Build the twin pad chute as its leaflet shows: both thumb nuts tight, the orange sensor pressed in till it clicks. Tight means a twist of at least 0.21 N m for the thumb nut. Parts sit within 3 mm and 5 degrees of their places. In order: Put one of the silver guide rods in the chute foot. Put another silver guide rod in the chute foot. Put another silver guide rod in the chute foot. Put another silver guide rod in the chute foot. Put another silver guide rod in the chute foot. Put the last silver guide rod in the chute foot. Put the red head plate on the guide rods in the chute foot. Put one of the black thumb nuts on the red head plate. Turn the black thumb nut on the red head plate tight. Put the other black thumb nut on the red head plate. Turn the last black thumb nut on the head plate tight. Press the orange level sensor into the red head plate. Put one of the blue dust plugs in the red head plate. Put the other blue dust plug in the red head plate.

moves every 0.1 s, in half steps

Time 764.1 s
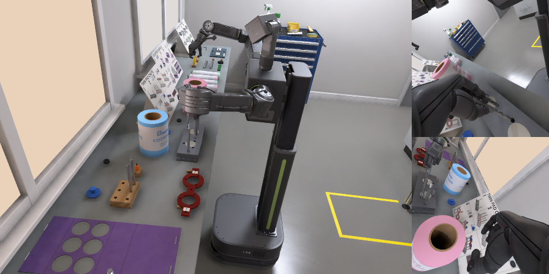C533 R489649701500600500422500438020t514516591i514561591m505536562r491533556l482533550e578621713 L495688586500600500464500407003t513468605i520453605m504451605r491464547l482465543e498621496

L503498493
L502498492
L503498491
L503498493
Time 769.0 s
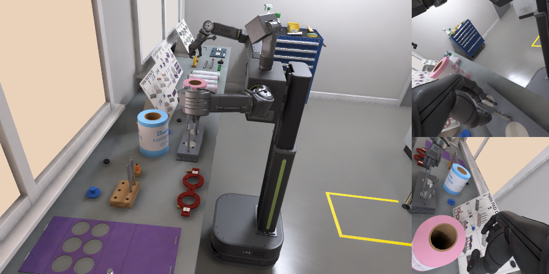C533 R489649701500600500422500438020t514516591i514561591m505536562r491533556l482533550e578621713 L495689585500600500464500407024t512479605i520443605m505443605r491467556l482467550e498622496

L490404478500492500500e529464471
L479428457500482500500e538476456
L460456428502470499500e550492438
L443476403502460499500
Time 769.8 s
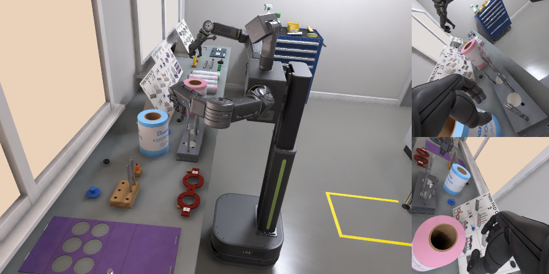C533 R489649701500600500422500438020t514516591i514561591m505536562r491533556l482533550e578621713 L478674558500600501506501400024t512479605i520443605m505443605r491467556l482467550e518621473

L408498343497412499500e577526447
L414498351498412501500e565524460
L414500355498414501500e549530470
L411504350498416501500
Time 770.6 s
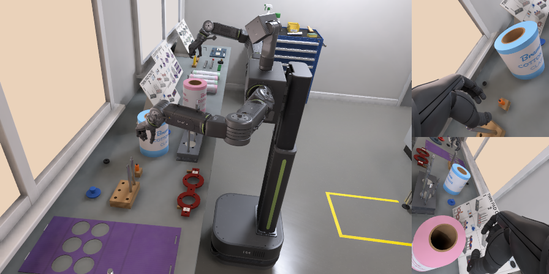C533 R489649701500600500422500438020t514516591i514561591m505536562r491533556l482533550e578621713 L445675506501600502584500446024t512479605i520443605m505443605r491467556l482467550e532629464

L425512372497468502500e469492515
L438510395497476502500e464488519
L453508418497482502500
L468504444497486502500
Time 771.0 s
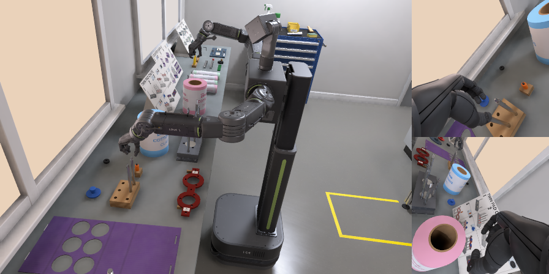C533 R489649701500600500422500438020t514516591i514561591m505536562r491533556l482533550e578621713 L433677486501600501592500460024t512479605i520443605m505443605r491467556l482467550e527628466

L481502467
hold
hold
hold
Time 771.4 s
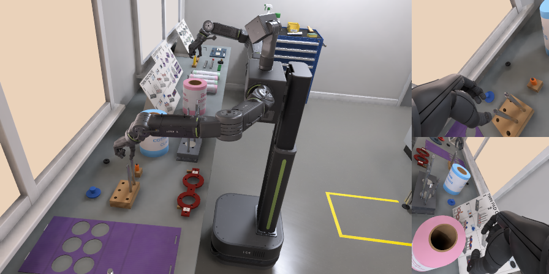C533 R489649701500600500422500438020t514516591i514561591m505536562r491533556l482533550e578621713 L431677482500600500593500463024t512479605i520443605m505443605r491467556l482467550e525628467

hold
hold
hold
L501500502
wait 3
L503506501
L503514501
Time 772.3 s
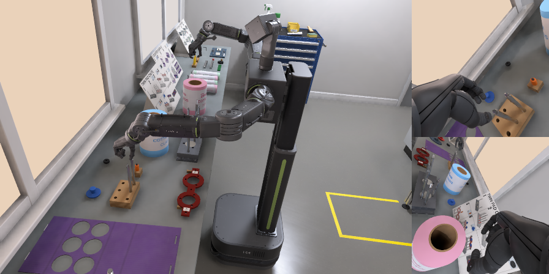C533 R489649701500600500422500438020t514516591i514561591m505536562r491533556l482533550e578621713 L430678483500600500593500463024t512479605i520443605m505443605r491467556l482467550e525628467

L503532501
L502546499
L503558498
L502562499
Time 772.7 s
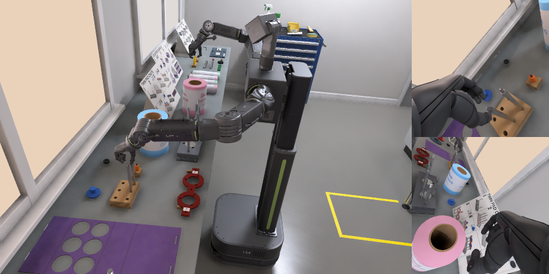C533 R489649701500600500422500438020t514516591i514561591m505536562r491533556l482533550e578621713 L430685483500600500593500463024t512479605i520443605m505443605r491467556l482467550e525630467

L503564501
L503560501
L503548501
L503534501
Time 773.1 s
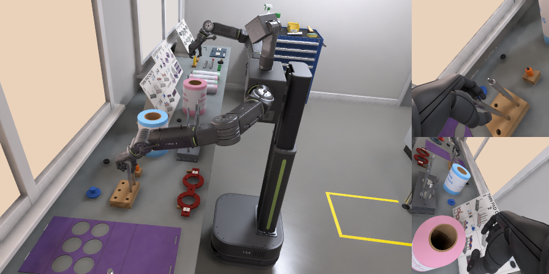C533 R489649701500600500422500438020t514516591i514561591m505536562r491533556l482533550e578621713 L430695483500600500593500463024t512479605i520443605m505443605r491467556l482467550e523633468

L503518501
hold
hold
Lt500496499i500502500m500502500
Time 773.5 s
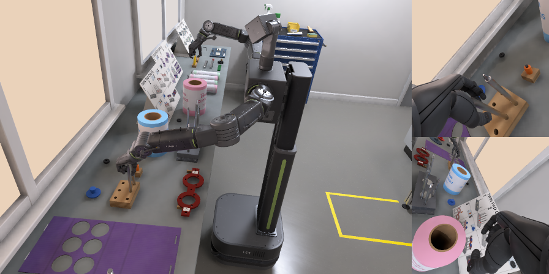C533 R489649701500600500422500438020t514516591i514561591m505536562r491533556l482533550e578621713 L430698483500600500593500463023t512479605i520443605m505443605r491467556l482467550e523634468

Lt500494499i500504500m500505500
Lt500494500
Li500504500m500505500
Lt500497500i500504500m500505500
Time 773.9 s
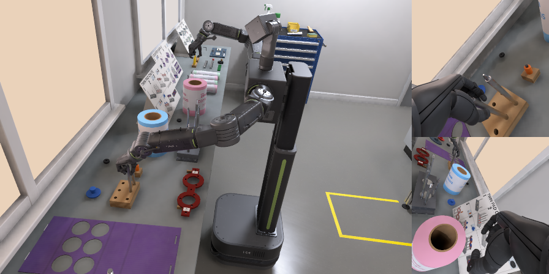C533 R489649701500600500422500438020t514516591i514561591m505536562r491533556l482533550e578621713 L430698483500600500593500463013t512473605i520448605m505448605r491467556l482467550e523634468

Lt500496500i500504500m500505500
Lt500495500i500504500m500505500
Li500504500m500505500
L502500499t500501500i500504500m500500499
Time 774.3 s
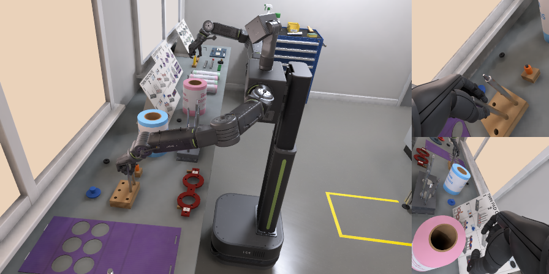C533 R489649701500600500422500438020t514516591i514561591m505536562r491533556l482533550e578621713 L430698483500600500593500463007t512471605i520452605m506452606r491467556l482467550e523634468

Lt500496499i500501500m500502499
Lt501491497i500501499m499503498r500499499l500500499
Lt501487496i499502498m499505498r500500497l500500498
Lt501491497
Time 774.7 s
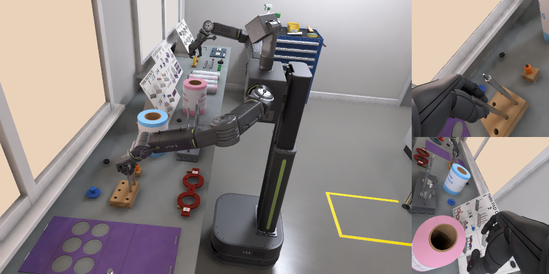C533 R489649701500600500422500438020t514516591i514561591m505536562r491533556l482533550e578621713 L430698483500600500593500463005t513469604i520451605m505452605r491466554l482467548e523634468

Li499504499l501500498
Lr500500498l501500498
Lt500493498r500500498
hold
Lm500504499r500500498l500500498
hold
L503494501
L503488501
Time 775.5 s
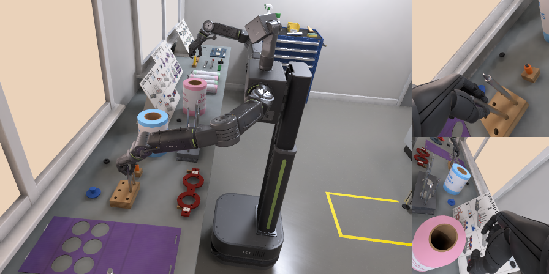C533 R489649701500600500422500438020t514516591i514561591m505536562r491533556l482533550e578621713 L430698483500600500593500463005t513470605i520452605m505453606r492467550l482467545e523634468

L503474501r500499499l500499499
L503456501e504480499
L503434501
L503412501
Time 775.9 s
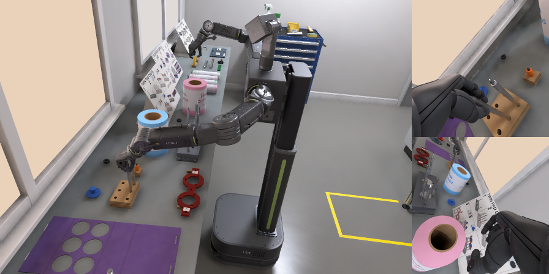C533 R489649701500600500422500438020t514516591i514561591m505536562r491533556l482533550e578621713 L430692483500600500593500463005t513470605i520452605m505453606r492466549l482466544e524632468

L503392501t500491497i499505498m500504498r500499499l500499500
L502372499t500490497m500505498l500499499
L502362499t500489496m500505497r500499498
L502362499e495458511
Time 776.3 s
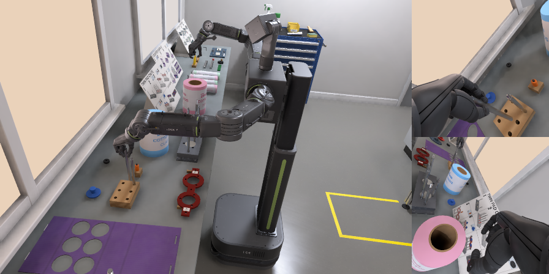C533 R489649701500600500422500438020t514516591i514561591m505536562r491533556l482533550e578621713 L430672482500600500593500463004t512469604i520452605m505453606r492465548l482465543e526627467

L505372504i499505498r500499499e494454513
L509388513500504500500t501490497
L517412529500508500500
L529434551500516500500
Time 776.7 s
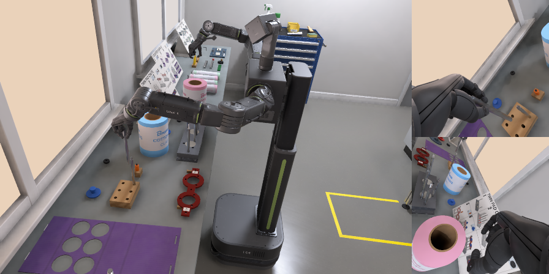C533 R489649701500600500422500438020t514516591i514561591m505536562r491533556l482533550e578621713 L431652484500600500592501462004t512469604i520452605m505453605r492464547l482465543e526620469

L539456573500524500500
L549472592500534500500
L558484610500542500500
L565494625502550499500e503498498
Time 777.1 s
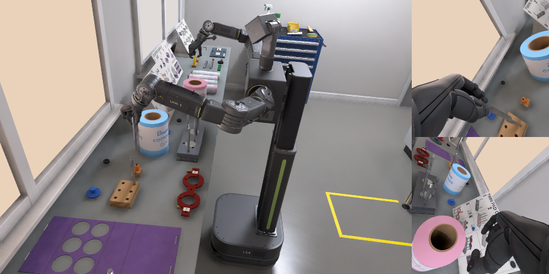C533 R489649701500600500422500438020t514516591i514561591m505536562r491533556l482533550e578621713 L439646499499600500584500446004t512469604i520452605m505453605r492464547l482465543e528620468

L571498633502554499500e503492501
L573500639502558499500
L576508644502558499500
L579522652502558499500
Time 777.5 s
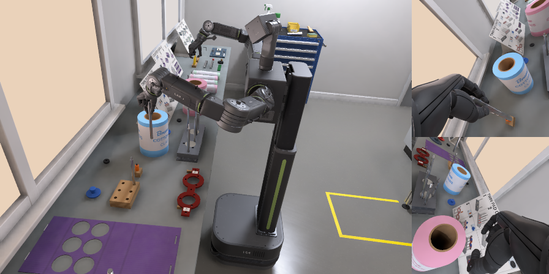C533 R489649701500600500422500438020t514516591i514561591m505536562r491533556l482533550e578621713 L451647522499600500563500422004t512469604i520452605m505453605r492464547l482465543e528619468

L581542655502556499500e468492521
L583562658502552499500e460492526
L580582651502546499500e453492534
L575596640503538498500
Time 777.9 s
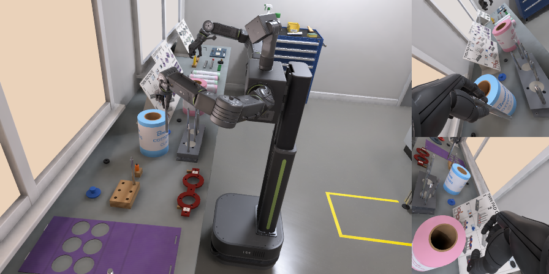C533 R489649701500600500422500438020t514516591i514561591m505536562r491533556l482533550e578621713 L464656548499600499536499407004t512469604i520452605m505453605r492464547l482465543e521617472

L566606622503530498500
L559608607503522498500
L552602590502518499500e443508547
L546592577503514501500e447508550
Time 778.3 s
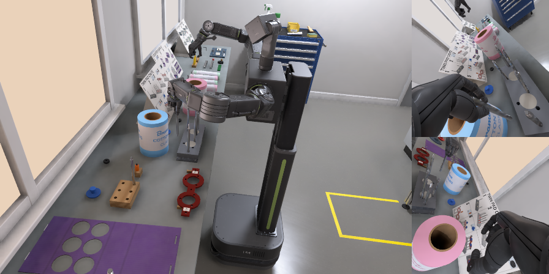C533 R489649701500600500422500438020t514516591i514561591m505536562r491533556l482533550e578621713 L474674568500600499522499402004t512469604i520452605m505453605r492464547l482465543e512618480

L537578564503512501500e453510545
L531564551503508501500e462510540
L524548537503506501500e470508534
L517534525
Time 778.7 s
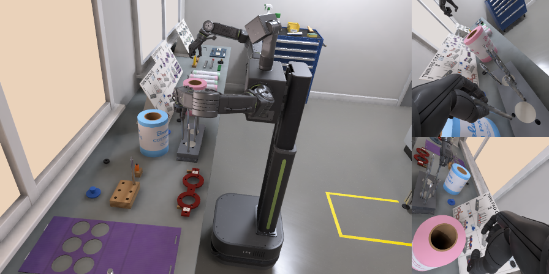C533 R489649701500600500422500438020t514516591i514561591m505536562r491533556l482533550e578621713 L479686577500600500516500401004t512469604i520452605m505453605r492464547l482465543e505619487

L512520514
hold
hold
hold
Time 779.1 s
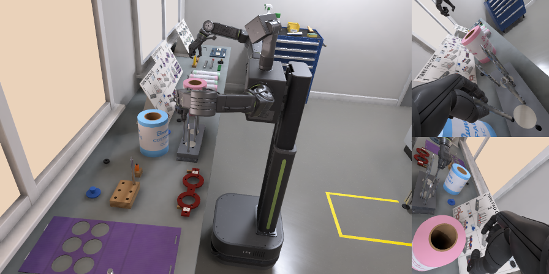C533 R489649701500600500422500438020t514516591i514561591m505536562r491533556l482533550e578621713 L481688580500600500515500401004t512469604i520452605m505453605r492464547l482465543e503619489

L502498499
hold
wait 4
L502498496
hold
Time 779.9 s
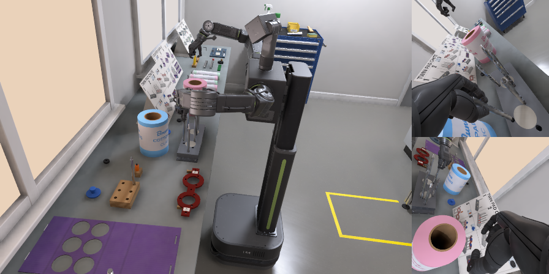C533 R489649701500600500422500438020t514516591i514561591m505536562r491533556l482533550e578621713 L480688580500600500515500401004t512469604i520452605m505453605r492464547l482465543e503619489

hold
hold
L503502498
L502508496
L504512495
